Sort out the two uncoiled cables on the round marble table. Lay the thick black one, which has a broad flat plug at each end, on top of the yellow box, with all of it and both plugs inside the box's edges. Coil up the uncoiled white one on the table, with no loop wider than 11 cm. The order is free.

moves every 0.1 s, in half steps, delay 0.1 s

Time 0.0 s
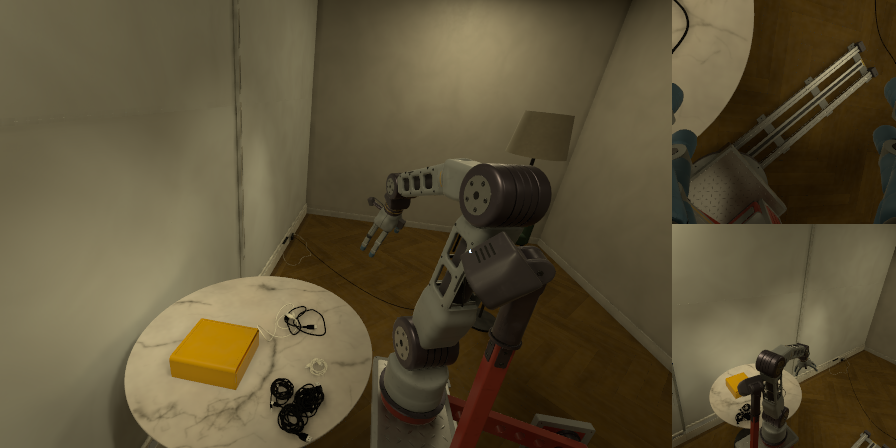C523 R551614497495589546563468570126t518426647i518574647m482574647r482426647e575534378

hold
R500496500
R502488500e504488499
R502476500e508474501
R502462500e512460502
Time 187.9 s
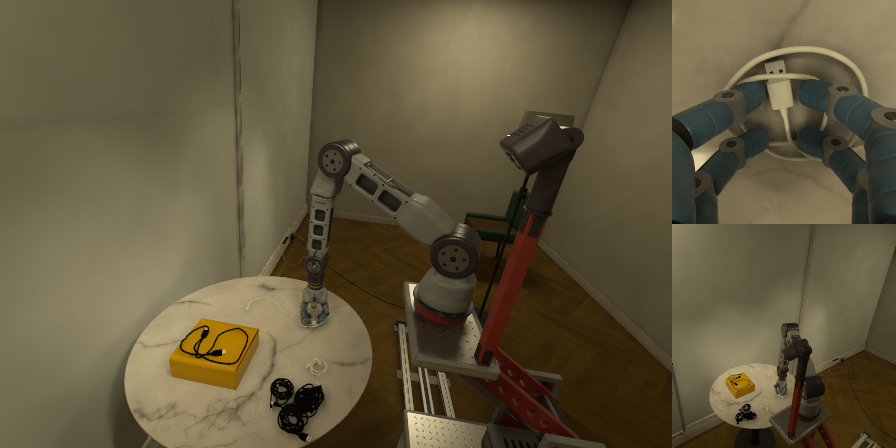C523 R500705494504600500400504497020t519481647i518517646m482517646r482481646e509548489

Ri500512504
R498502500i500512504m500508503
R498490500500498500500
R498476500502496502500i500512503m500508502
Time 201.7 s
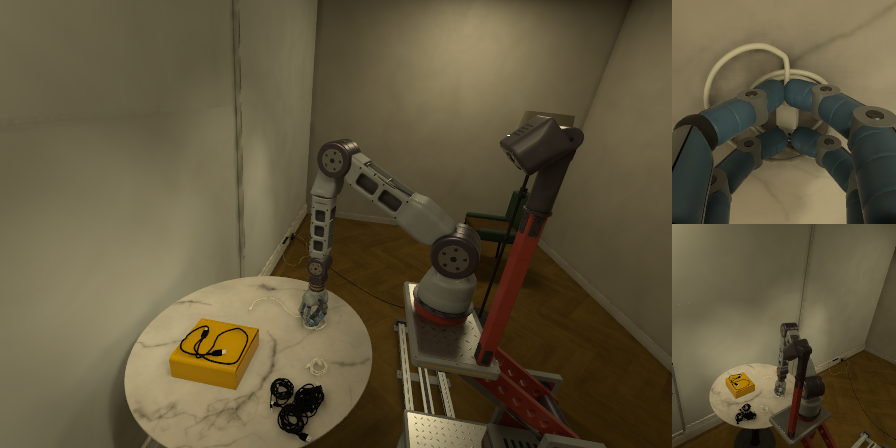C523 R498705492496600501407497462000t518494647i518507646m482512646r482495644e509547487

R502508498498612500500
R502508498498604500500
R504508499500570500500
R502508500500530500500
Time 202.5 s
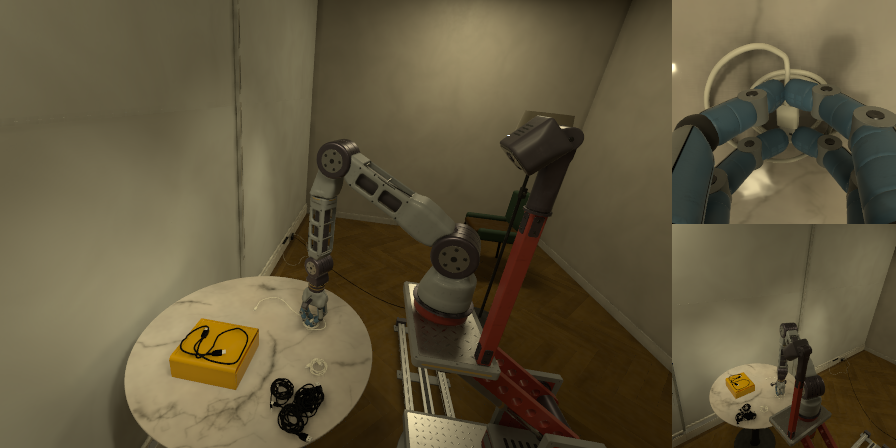C523 R498705492497600503408496539000t518494647i518508646m482513646r482495644e508547486

Rt500510495i500487494m500488495r500507497
Rt500511495i500486494m500487495r500508497
Rt500512494i500484493m500485494r500509496
R502506500t500509496i500488495m500490496r500505498
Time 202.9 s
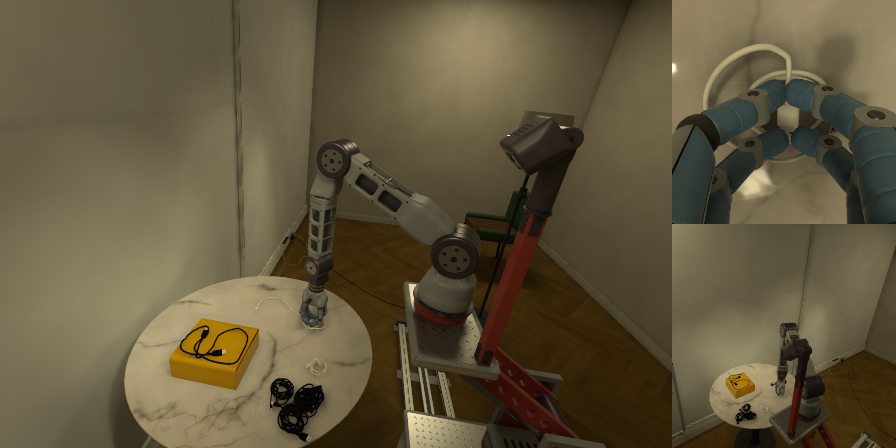C523 R498705492497600503408496539000t518496647i518508646m482510645r482496644e508547486

Rt500507497i500491496m500495498r500502499
Ri500489496m500495498r500504498
Rt500508496i500488495m500493498r500505498
Rt500509496i500487494m500492497r500506497
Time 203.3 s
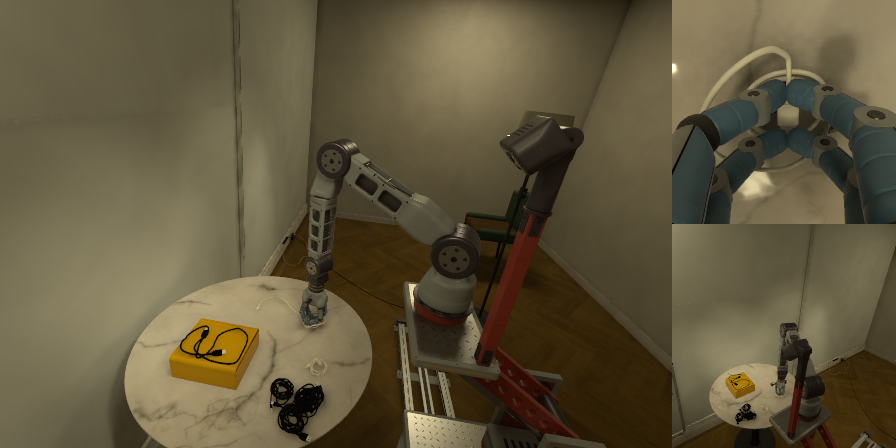C523 R498705492497600503408497539000t518496647i518508647m482509645r482496644e508547486

Rt500510495i500485493m500491496r500508496
Rt500511495i500484493m500490496r500509496
hold
hold
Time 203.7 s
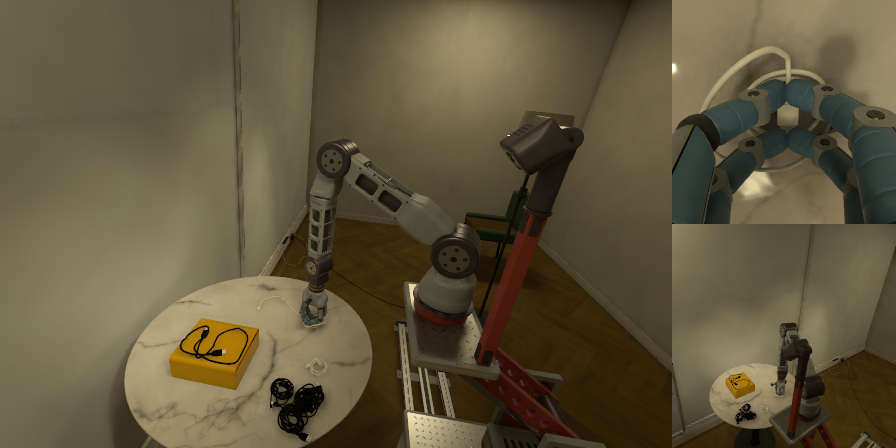C523 R498705492497600503408496539000t518496647i518508646m482509645r482496644e508547486

hold
hold
R502506500500544500500
R500506500500586502500
R500506498500608502500
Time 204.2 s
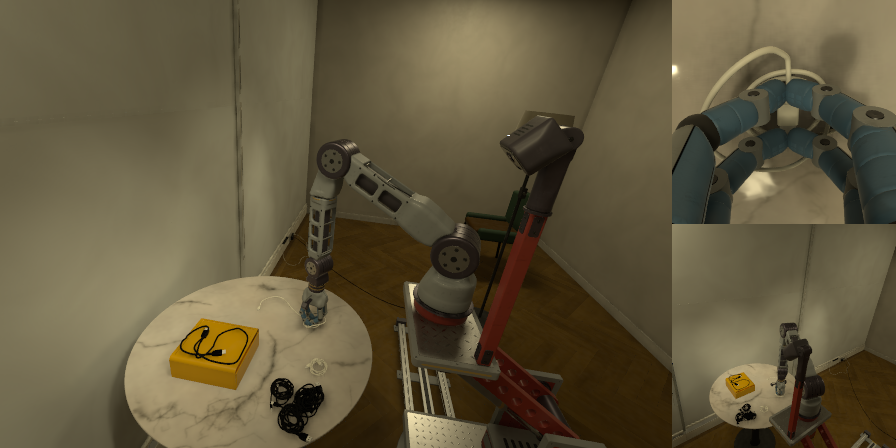C523 R498705492498600503416496555000t518496647i518508647m482509645r482496644e508547486

R502506498500612502500
R502506500500612502500
R502506500499612504500
R502506498499612504500
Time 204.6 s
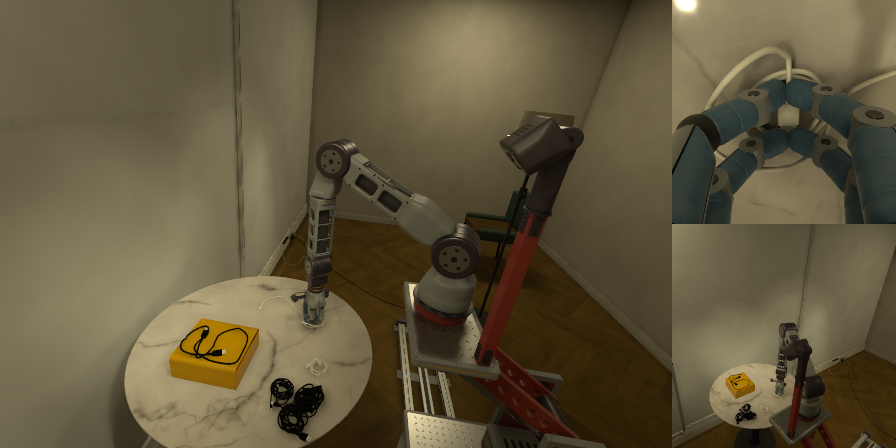C523 R498705492499600505467495594000t518496647i518508647m482509645r482496644e507547485

R500506498499612504500
R500506498501612504500
R498506498501614504500
R497506496501614504500m500488496
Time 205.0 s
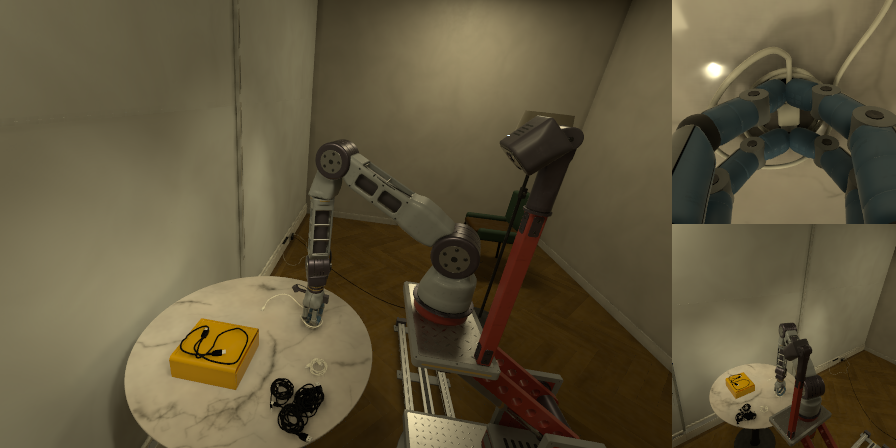C523 R499705492500600507550494586000t518496647i518508647m482510644r482497644e507547484

R496504499499614506500
R495506497499614506500
R494506499501614506500m500488496
R492506499501612506500
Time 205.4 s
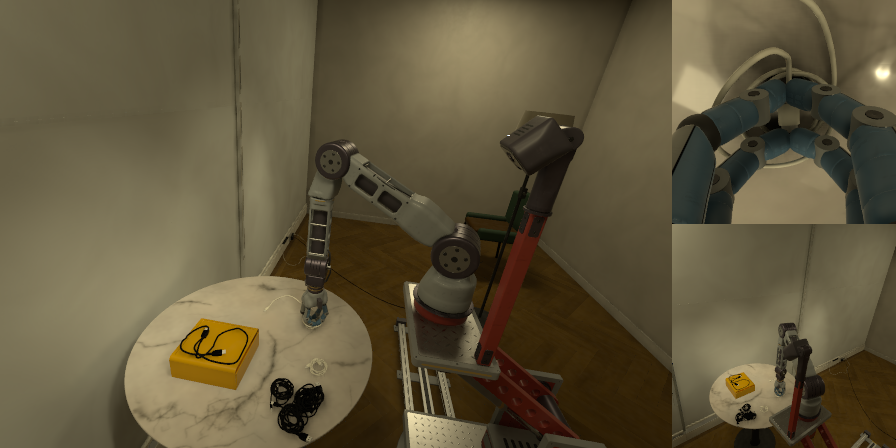C523 R499705492502600506594496535000t518496647i518508647m482510644r482498644e507547484

R490506499501614506500t500512494
R490506501503614506500
R488506502503614506500
R488506502503614506500
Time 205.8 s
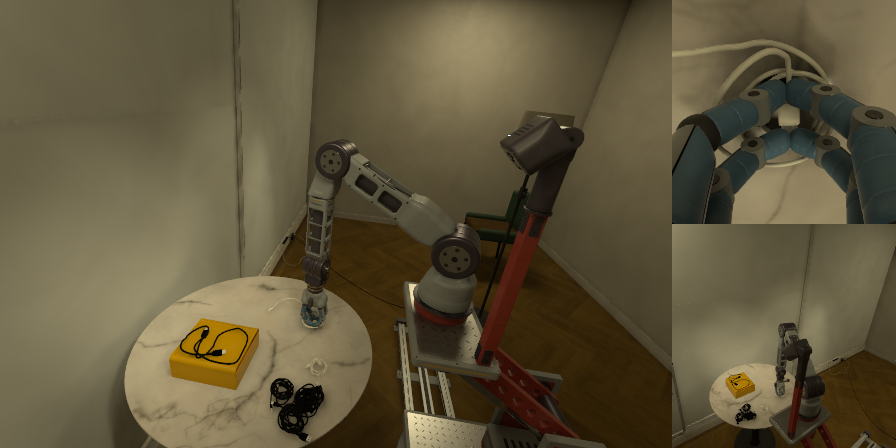C523 R500705491504600505587499451000t518495647i518508647m482510644r482498644e507547484

R488506504503616506500
R489506506505616503500
R491506505505616503500
R493506505503616504500
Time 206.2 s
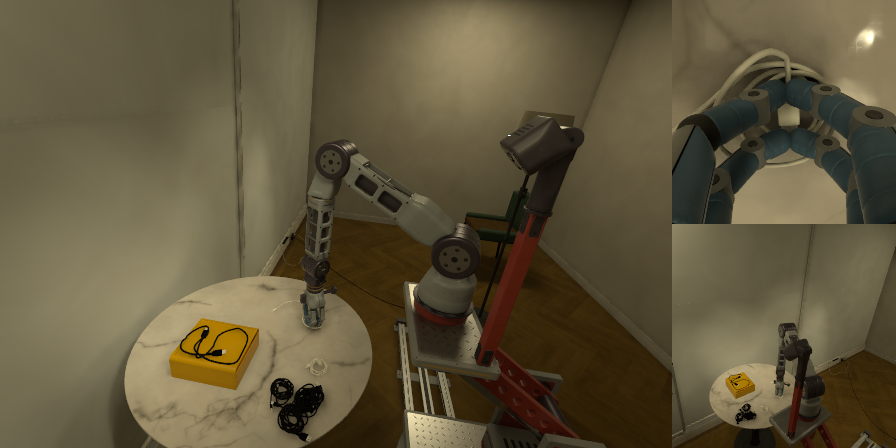C523 R499705491504600504537502407000t518495647i518508647m482510644r482497644e507547484

R493506505503616504500
R495506505502616502500
R497506505502616502500
R497506505502616502500
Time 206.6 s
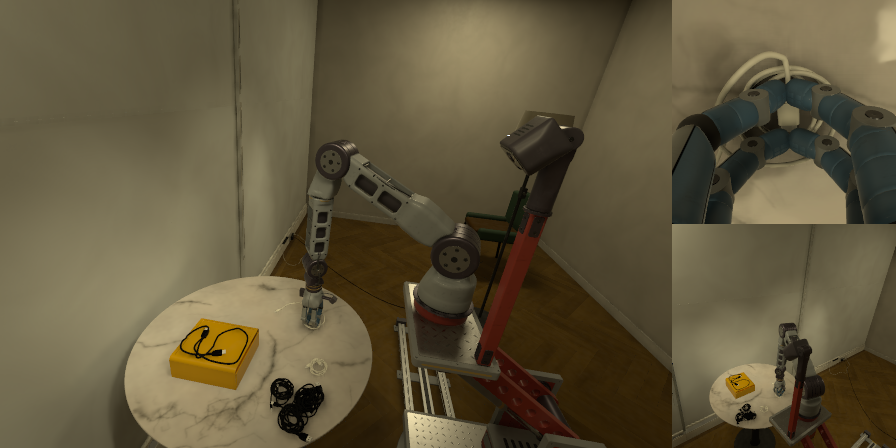C523 R499705491504600502451504413000t518495647i518508647m482510644r482497644e507547485

R498506502502614502500
R499506504502616500500
R501506504502608500500
R500506502500572500500
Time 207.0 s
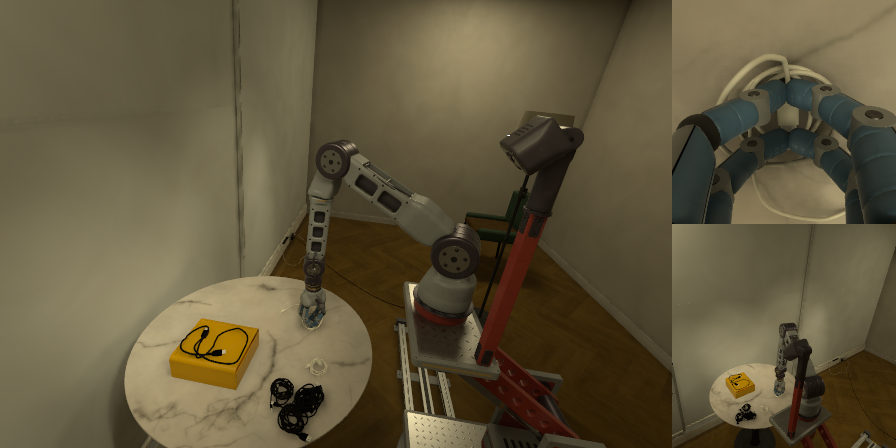C523 R498705491504600501407504464000t518496647i518508647m482509644r482497644e507547485

R500506502500532500500
hold
hold
hold
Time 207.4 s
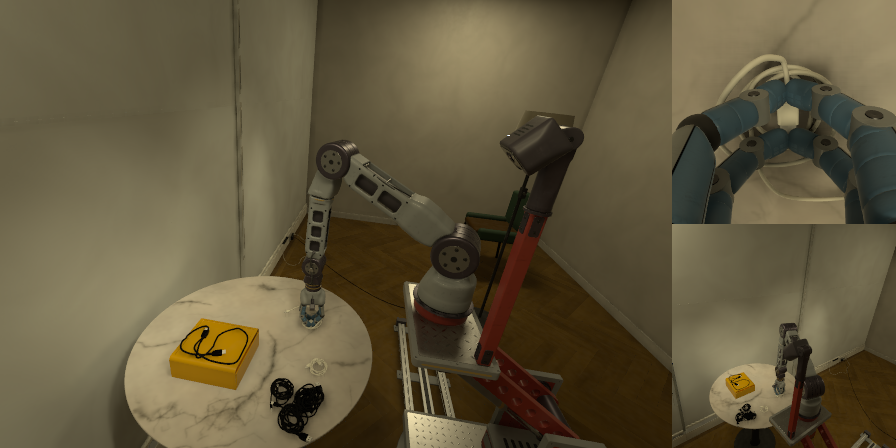C523 R498705491504600500400504494000t518496647i518508647m482509644r482496644e508548486

hold
hold
hold
hold
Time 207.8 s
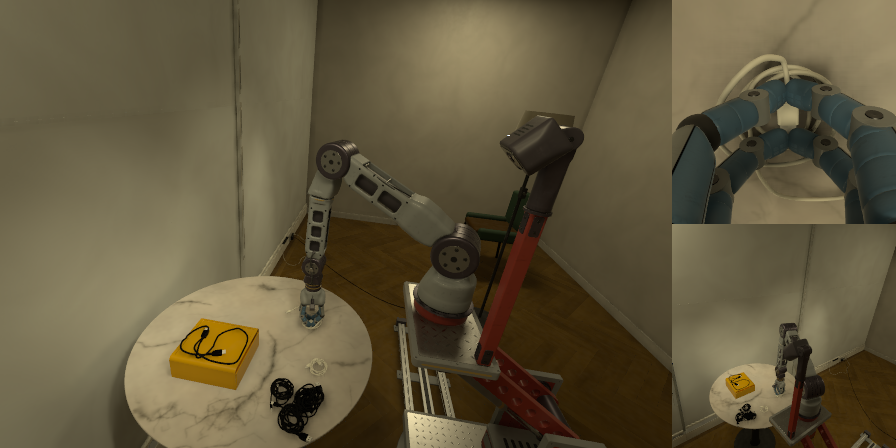C523 R498705491504600500400504494000t518496647i518508647m482509644r482496644e508548486

hold
Rt500510495i500486493m500490497r500507496
Rt500502497i500494496m500496499r500500499
Rt500493499i500504499m500503501r500492501
Rt500490500i500508500m500507502r500488502
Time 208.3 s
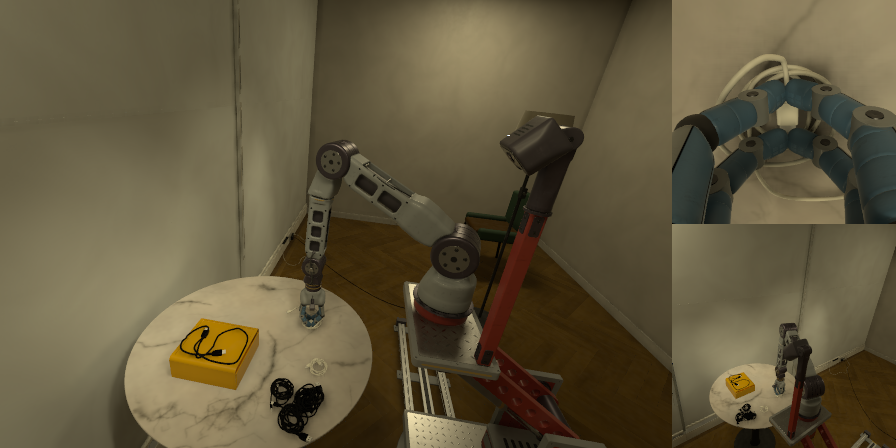C523 R498705491504600500400504494000t518493646i518508646m482508644r482495644e508548486

Rt500490501i500509501m500509503r500488503
Rt500492501i500509502m500509504r500491503
Rt501494501m500511505r500491503
Ri500507502m500512505r500491503
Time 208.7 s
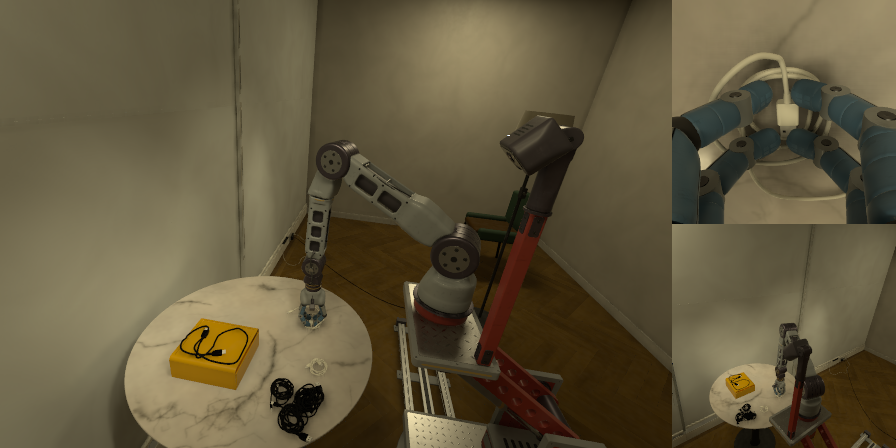C523 R498705491504600500400504495012t518485646i518513646m482509644r482489645e508548486

Ri500507502m500513505r500490503
Rm500515505r500490503
Ri500507502m500516506r500489503
Rt500497501i500507502m500517506r500489503
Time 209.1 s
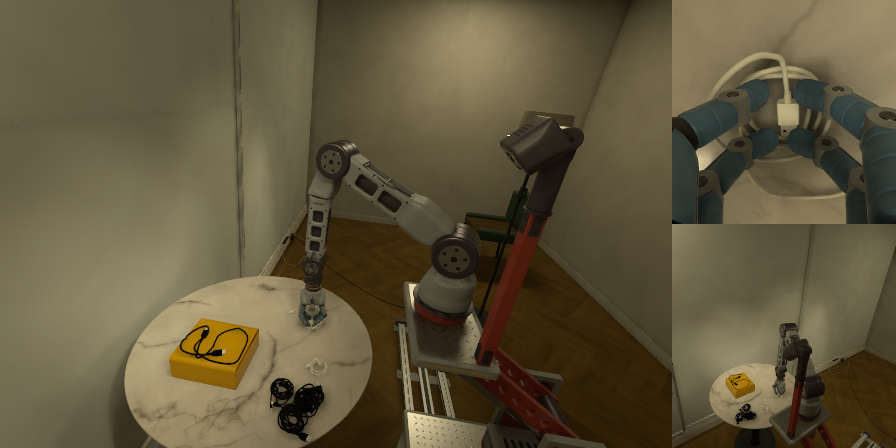C523 R498705491504600500400504495015t519484646i518514646m482509644r482488645e508548486

Ri500507502m500518506r500488503
Rm500519506
R500506500500498500500t499498501m500521507r500489504
R500502500500492500500m500522507r500489504
